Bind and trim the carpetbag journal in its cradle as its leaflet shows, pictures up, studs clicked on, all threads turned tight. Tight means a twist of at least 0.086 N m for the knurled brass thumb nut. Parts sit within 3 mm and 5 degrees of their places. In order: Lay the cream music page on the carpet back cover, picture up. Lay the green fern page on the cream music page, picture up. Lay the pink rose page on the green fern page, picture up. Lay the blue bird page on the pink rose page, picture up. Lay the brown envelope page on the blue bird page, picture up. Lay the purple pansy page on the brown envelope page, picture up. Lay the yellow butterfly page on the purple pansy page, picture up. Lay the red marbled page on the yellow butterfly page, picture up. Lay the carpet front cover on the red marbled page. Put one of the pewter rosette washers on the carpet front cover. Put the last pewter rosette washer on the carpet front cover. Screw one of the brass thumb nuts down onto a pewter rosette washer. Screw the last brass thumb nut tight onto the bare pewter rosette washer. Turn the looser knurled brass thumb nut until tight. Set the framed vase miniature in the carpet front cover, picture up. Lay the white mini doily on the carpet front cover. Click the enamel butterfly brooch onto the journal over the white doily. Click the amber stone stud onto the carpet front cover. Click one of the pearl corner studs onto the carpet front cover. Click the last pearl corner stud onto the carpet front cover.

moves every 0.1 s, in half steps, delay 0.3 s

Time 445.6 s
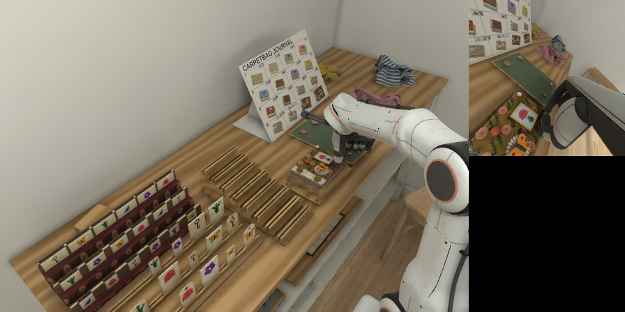C540 R581690470500600500561500579000t525553654i526579657m509564589r485561579l469560572e582590345

R500526498
R498526498t502515494
hold
hold
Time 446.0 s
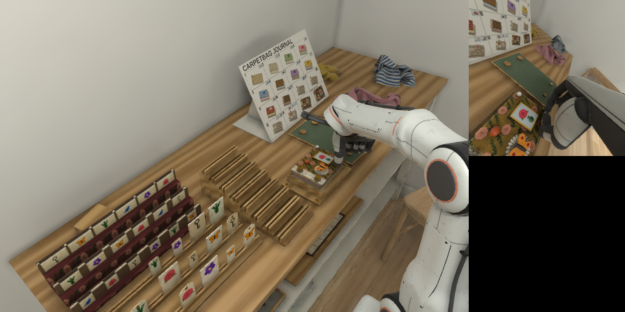C540 R581691470499600501561500579000t524553654i527579656m509564589r485561579l469560572e581590345

R500510498
R498500498
R498494498
R500492498
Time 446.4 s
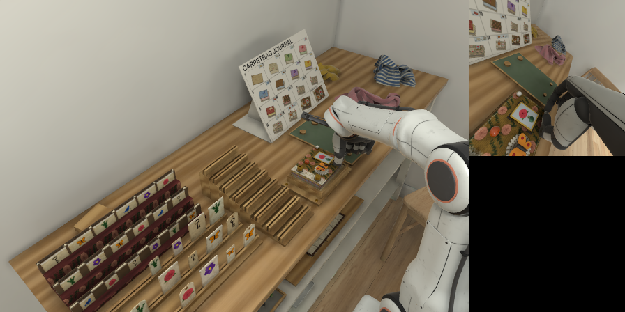C540 R581691471499600502561499579000t524553654i527579656m509564589r485561579l469560572e581590345

R500492498
hold
hold
hold
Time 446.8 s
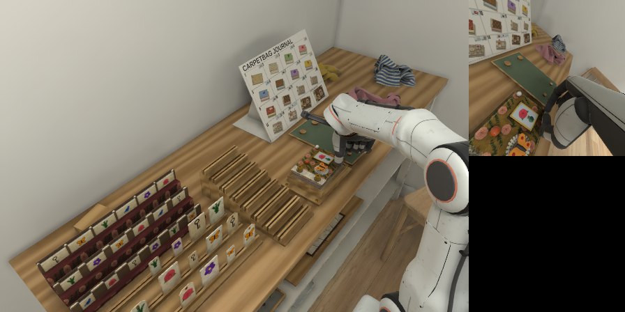C540 R581690470500600500561500579000t524554655i527579657m509564589r485561579l469560572e582590345

hold
Rt501508496i500492495
Rt500501500i500499500
Rt500499500i500501500
Rt501498500i501502500
Rt500497500i500502500
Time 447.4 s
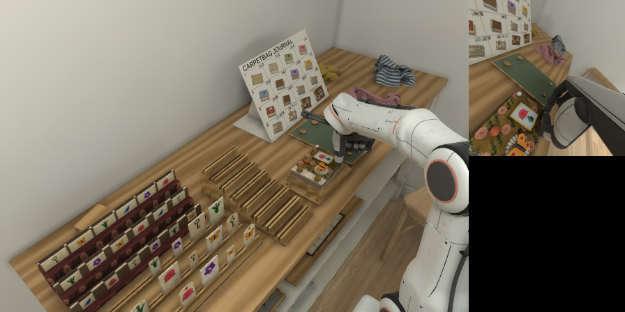C540 R581690470500600500561500579000t524554655i527579657m509564589r485561579l469560572e582590345

Rt500496500i500503500
Rt500492500i499508500m500498506r500498505l501497503
R500500500t500491500i498510499m500497510l500498504
Rm500497511r500497509l501497508
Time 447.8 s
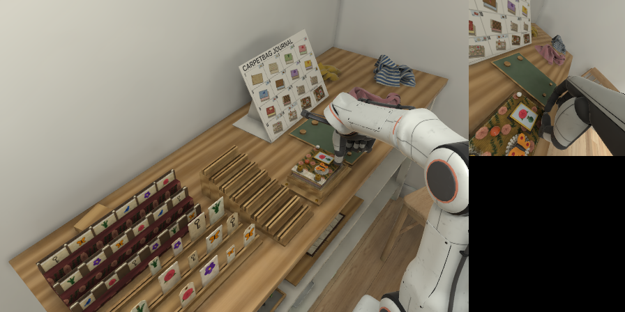C540 R581690470500600500561500579000t524552655i527581657m509564589r485561579l469560572e582590345

Rm500500509r500500506l501499505
Ri499501500m500501506r500500505
Rm500501504r500500503l501500502
Rr500500503l501500502
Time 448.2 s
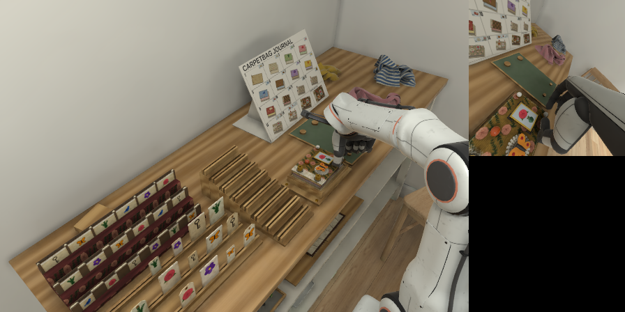C540 R581690470500600500561500579012t524543655i525591657m509561598r485558585l469557577e582590345

Rr500500503l500500502
Rr500499502l500500503
R500500498
Rm499500501r500499501
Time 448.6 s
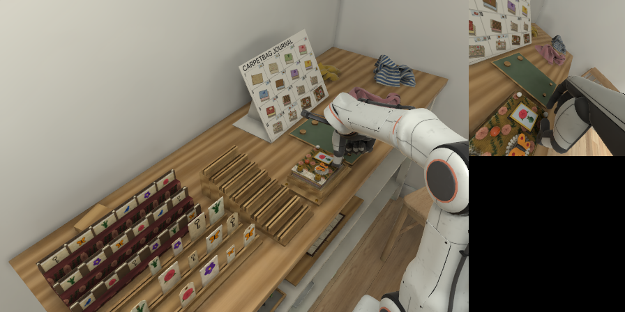C540 R581690470500600500561500579014t524541655i524592657m509562604r486558591l470556581e582590345

hold
R500492498
R498480496
R499464488
R498446478500500498500
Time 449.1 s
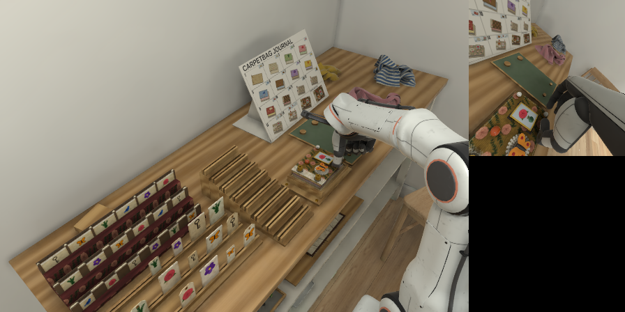C540 R581690470500600500561500579014t524541655i524592657m509561605r486557594l469556584e582590345

R497428464
R495414449498500500500
R496412441
R495422445
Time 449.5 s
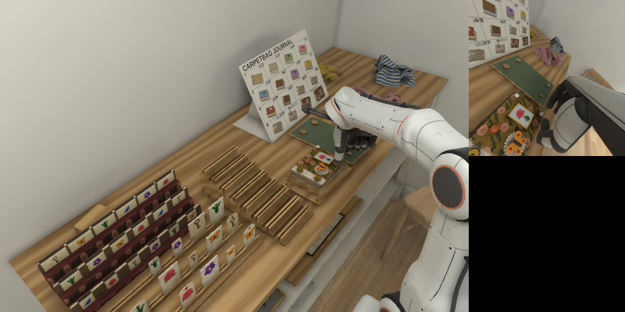C540 R581683468500600501561499579014t524541655i525592657m508561605r486557594l469556584e582590340

R496440455
R499458470
R500476482
R499490494
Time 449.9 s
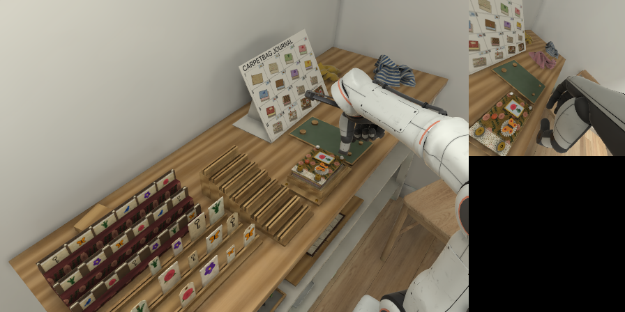C540 R580665456500600501561499579014t524541655i525592657m508561605r486557594l469556584e585590326

hold
R500500500
hold
hold
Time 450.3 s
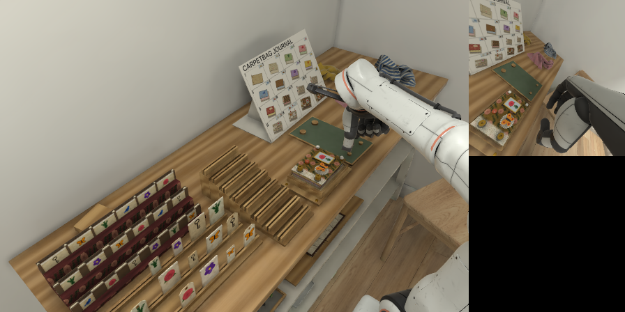C540 R580658452500600500561500579014t524541655i525592657m508561605r486557594l469556584e586590322

hold
hold
hold
hold
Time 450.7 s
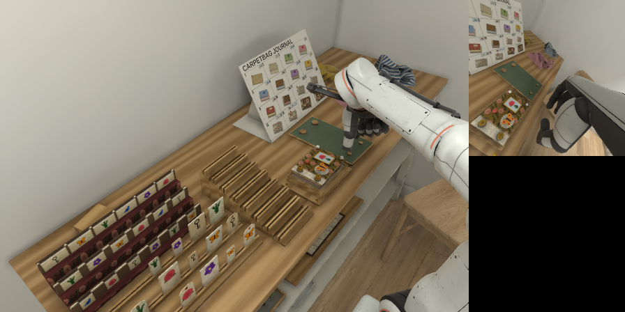C540 R580658452500600500561500579014t524541655i525592657m508561605r486557594l469556584e586590322

hold
hold
hold
hold
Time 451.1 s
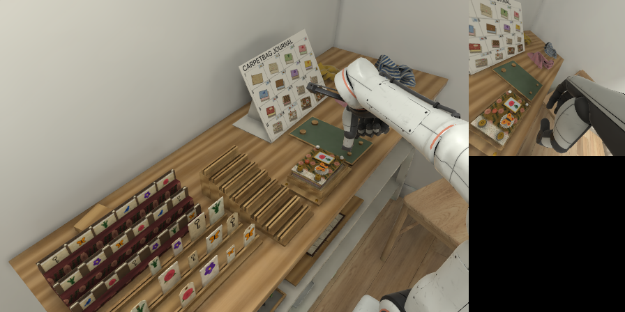C540 R580658452500600500561500579014t524541655i525592657m508561605r486557594l469556584e586590322

done
